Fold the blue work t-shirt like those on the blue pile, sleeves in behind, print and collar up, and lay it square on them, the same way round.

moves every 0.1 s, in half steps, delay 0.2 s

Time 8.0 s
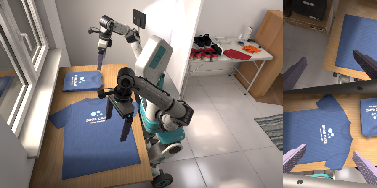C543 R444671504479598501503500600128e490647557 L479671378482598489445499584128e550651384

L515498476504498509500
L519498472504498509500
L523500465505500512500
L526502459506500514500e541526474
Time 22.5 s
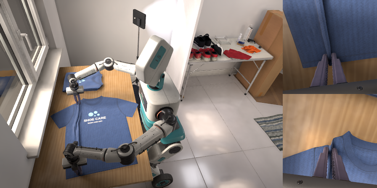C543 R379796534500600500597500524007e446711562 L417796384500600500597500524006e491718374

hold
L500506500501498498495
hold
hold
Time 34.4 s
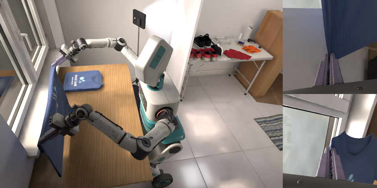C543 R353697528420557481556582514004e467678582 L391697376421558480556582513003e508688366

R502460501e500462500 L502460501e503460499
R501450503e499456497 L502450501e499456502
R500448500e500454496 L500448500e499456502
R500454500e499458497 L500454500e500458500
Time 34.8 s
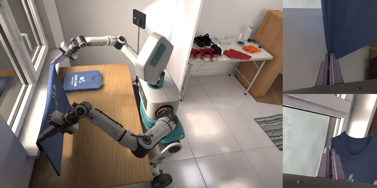C543 R353690528420557481556582514004e467671582 L391690376421558480556582513003e508680366

R500460500e500460500 L501460498e501460498
R500462500e500460500 L500462500e501462498
R500462500e500460500 L500462500e501462498
R500460500e500460500 L500460500e501460498
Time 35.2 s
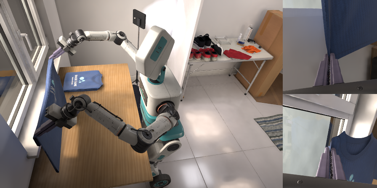C543 R353680528420557481556582514004e467662581 L391680376421558480556582513003e508671366

R500458500e500460500 L501458498e501460498
R500458500e500460500 L501460498e501460498
R499462502e499460502 L500464500e501462498
R500474500e500464504 L500474500e503466495
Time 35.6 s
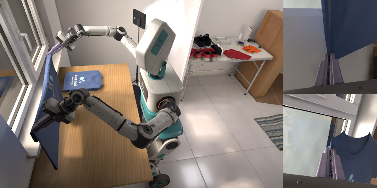C543 R353671528420557481556582514004e467653581 L391671376421558480556582513003e508662366

R500490500 L500488500
hold
R499500502
hold
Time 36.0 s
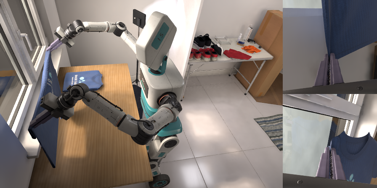C543 R353667528420557481556582514004e467648582 L391667376421558480556582514003e509658366

hold
hold
hold
hold
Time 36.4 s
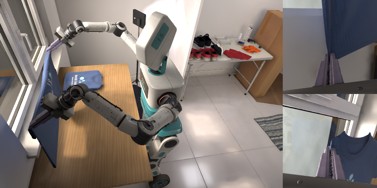C543 R353667528420557481556582514004e467648582 L391667377421558480556582513003e509658366

hold
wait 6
R487492500499502502500 L482492495
R474486498 L465484493499502502500
R468486497 L458484494
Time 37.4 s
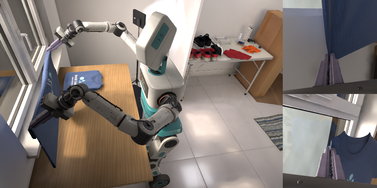C543 R353667528420557481556582514004e466648581 L390667376421558480556582513003e507658367

R471486496499502502500 L458486494501502503500
R472486497 L461488493
R474488498 L465490493
R476492499499502502500 L467490494499500502500
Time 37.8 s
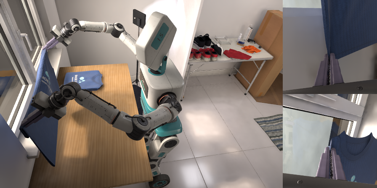C543 R346664527420557481555582513004e462648575 L381663375420557481556582513003e500657373

R479494498 L471492496498502504500
R483494498501502503500 L477494497
R488496498 L481496497
R493496501499502502500 L488498498499502502500
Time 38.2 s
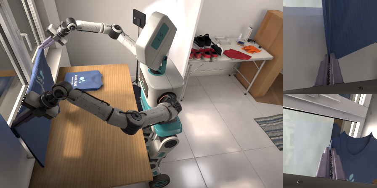C543 R341662527419556482555583512004e460648570 L374662374419556482555583512003e495657378

R497498501 L494500499
R500504500 L500504500
R502510501 L503508499
R504516502 L504516500
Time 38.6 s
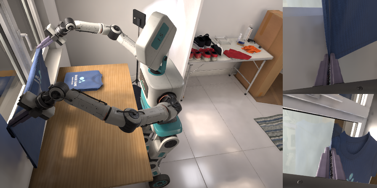C543 R340662526419556482555583511004e459649569 L372662374419556483555583511003e494657379

R505520503500502500500 L506520501
R508522502501502498500 L509522500501500498500e512502486
R512522502502500496500 L513524500502500496500
R522526505502500492500 L523526503502500492500
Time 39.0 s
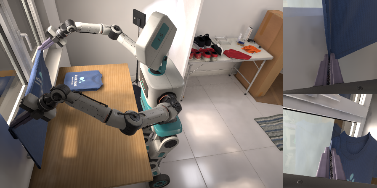C543 R341666527419556483555583511004e460650572 L373666374419556483555583511003e496659376

R532530508503500490500 L533530506503500490500
R543532509503500490500 L541532508503500490500
R550536508501500489500 L550536508501500489500
R553538510501500489500e525498538 L556538509501500489500
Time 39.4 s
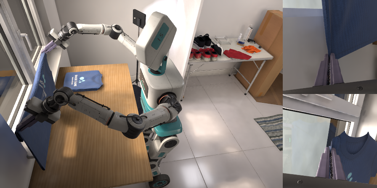C543 R346672528422561484560579513004e462650577 L379672375422560484559580513003e500660371

R557540512501500489500e524498535 L558540510504500488500
R558540510502500488500 L556540509504500488500
R555542511504500488500 L555542511502500488500
R555544511505500487500 L555544511503500486500
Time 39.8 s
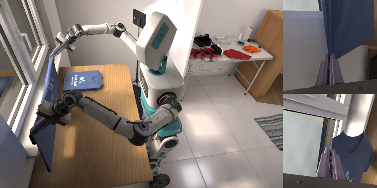C543 R358681530427567485565575513004e468650585 L391680377427567485565575514003e508663365

R555544511504500484500 L555544511504500484500e524502483
R558546510502500483500 L556544509504500484500
R560548511502500483500 L560546511504500484500
R560548511504500484500 L561550512504500484500
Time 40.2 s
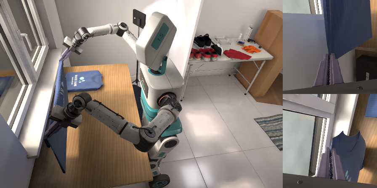C543 R370690532434574487572567515004e471652591 L403690379434574486572567515003e514664360

R561548512504500484500 L561550512502500483500
R561550512504500484500 L562550510502500483500
R563552513504500484500e517510520 L562550510504500484500
R563552513504500484500e515514519 L561552512505500482500
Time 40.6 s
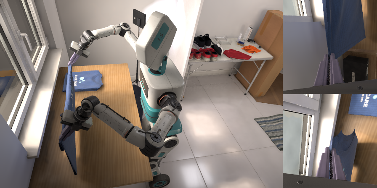C543 R384701534443581488580558516004e475655596 L416701382443581488579559517003e519668356

R564552511502500483500e509526521 L563554513505500482500
R561554512502500483500e506530519 L561552512504500484500
R561554512504500484500 L562552510504500484500
R561554512504500484500 L562554510502500483500
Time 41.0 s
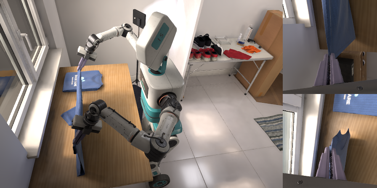C543 R398712537453588490586548517004e478660602 L430712384453588490586548518003e525671353

R560554511504500484500 L560556511504500484500e522508493
R558554510504500484500 L560556511503500486500
R557554512503500486500e508532515 L558554510503500486500
R559556513502500488500 L558556510503500486500
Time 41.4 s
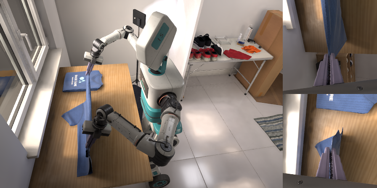C543 R412726539464593493591537519004e481665605 L445726387464593492591537519003e531674351

R559560513502500488500 L558558510502500488500
R558560510503500486500 L558560510502500488500
R556560509503500486500 L557560512504500488500
R555558511504500488500 L555560511505500487500
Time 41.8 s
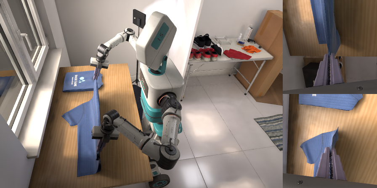C543 R424737542472596494594529519004e484673609 L456737389471596494594529520003e537678349

R555558511504500488500 L553558510502500488500
R553558510502500488500 L553556510502500488500
R550556508502500488500e509532509 L552556509502500488500
R547552509502500488500 L548552507502500488500
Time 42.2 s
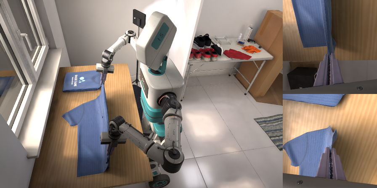C543 R436750544480598496596520520004e486678612 L468750391480598496596520520003e542683348

R547552509504500488500 L545550508504500488500
R544548507503500490500 L542548506503500490500
R539546507501500494500 L539546507501500494500
R537542508500500496500 L537544508500500496500
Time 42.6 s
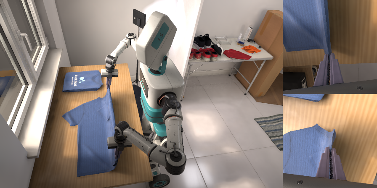C543 R446762545489599498597512520004e488683613 L478761393489599498597512521003e545686348

R535540507 L535542507
R533540506 L533540506
R531540505 L531538505
R529538506 L529536504
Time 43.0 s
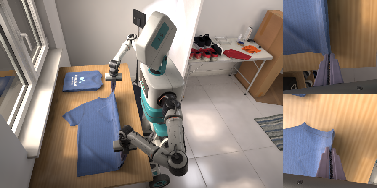C543 R454771547491600498598509520004e491686614 L486771394491600498597509521003e548688348

R529536506 L529536504
R527534505e512514502 L527534505
R525532504e511514501 L525532504e508502502
R524530506e509510500 L525532504
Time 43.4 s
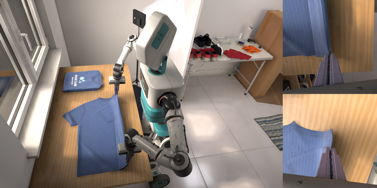C543 R460779548491600498598509520004e493688615 L492779395491600498597509521003e552690348

R522530505 L522530505
R520530504 L522530505
R519528503 L519528503
R519526503 L517526502
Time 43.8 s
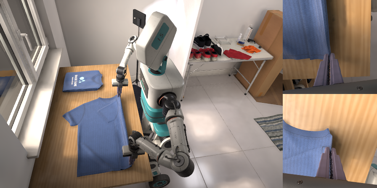C543 R465786549491600498598509520004e494690616 L498786396491600498597509521003e552691348

R516524504 L517522502
R510514503 L511514501
hold
hold
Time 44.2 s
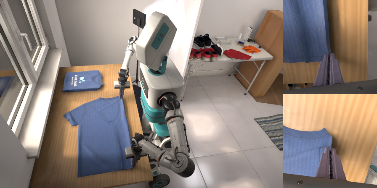C543 R469792550491600498598509520004e494691616 L501791397491600498597509521003e553692348

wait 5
R502500501501500498526 L500500500500502500527
R502500501501498498500 L502500501501502498500
R504498502499498497500 L504496500
R506494501500500496531 L506492501500500496521
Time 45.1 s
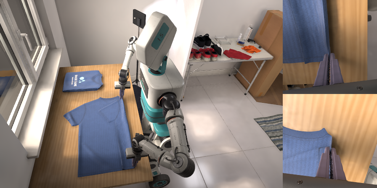C543 R469792550492600498598508520004e494691615 L501792397491600498598509520005e553692348

R511490501502500492500 L510490503500500491500
R514486503504500488513 L512486504502500488505
R516482504504500484500 L517482502504500484500
R517476502503500481505 L519478503505500482505
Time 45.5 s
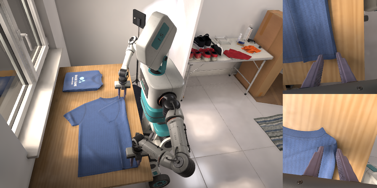C543 R471790550496600499598504521040e494691616 L503790397496600499598504520040e552691348

R511470501504500484500 L510472503504500484500
R500464500503500486505 L499466502503500486505
R484460496 L484460496
R467458494 L467456494
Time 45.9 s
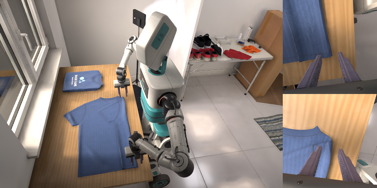C543 R474784551508600502597492521050e492689615 L506784398508600502598492520050e550690348

R448458491500500504500 L450456492498500504500
R436458489498500508500 L437458487498500508500
R430462486498500508500 L430464486498500508500
R432470487500500509500 L430470486498500508500
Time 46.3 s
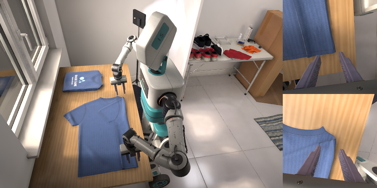C543 R465775549508600502597491521050e489688614 L497775396508600502598491520050e546688348

R442480490500500509500 L442478490497500510500
R459486492497500510500 L461486493497500510500e486488504
R480492496 L480494496499500506500
L492498498
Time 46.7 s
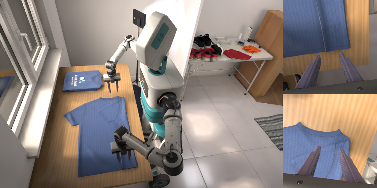C543 R452769547503600501598497521050e485686611 L484769394502600500598498520050e540686348

hold
hold
hold
hold
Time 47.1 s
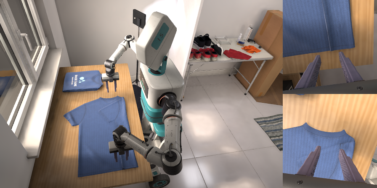C543 R450768546501600500598500521050e485686611 L482768394500600500598500520050e540686348

R483494489502496501500 L488496498
R467486476505492503500 L473490495
R456480468507490504500 L463486494
R451478465507488504500 L460484495
R446476460507488504500 L455482495
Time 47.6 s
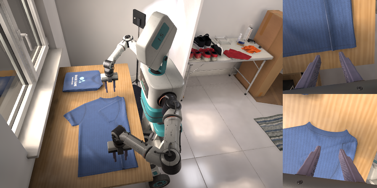C543 R446766543499600502597500525050e477684607 L479767393500600500598500520050e537685349

R441472458508486506500 L450482492
R436470455508484506500 L447480490
R433468451508484506500 L444478491500498500497
R431468450511484506500 L441478492
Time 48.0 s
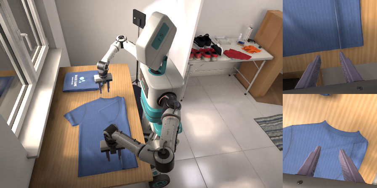C543 R433761534495600508594502534050e464681595 L468763391501600500598499520050e529683351

R428468448510484507500 L441478492
R426466448510482507500 L439478491e457484518
R426466448510482507500 L438476490
R427466446510482507500 L439476491
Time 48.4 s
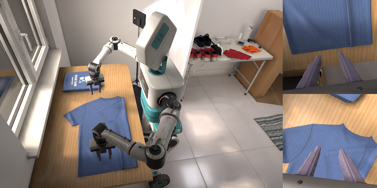C543 R418754523490598514589502546050e454677580 L456758390501600500598499521047e519681354

R427466446510482507500 L441478492
R429466449510484507500 L441478492
R430468452508484506500 L442478490
R434470454508484506500 L446480492499500502500
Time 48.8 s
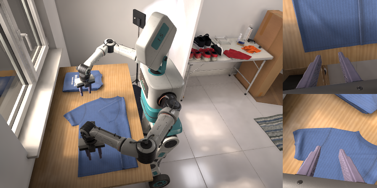C543 R402746512484597520582502557050e447674562 L442753388501600500598499521047e509679359

R438470454508486506500 L449482494
R443472459508486506500 L454482494e469490524
R447476463506486505500 L459484492e472490524
R453480469506488505500 L463486494e475494523
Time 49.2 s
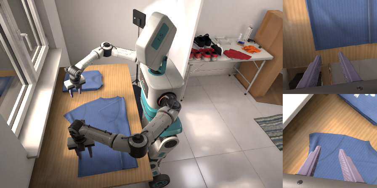C543 R388739502478595524575500566050e445673545 L431749386501600500598499521047e501678365

R462484473504492505500 L469490495e478498520
R479490484503496504500 L481494497e486496513
hold
L500498500
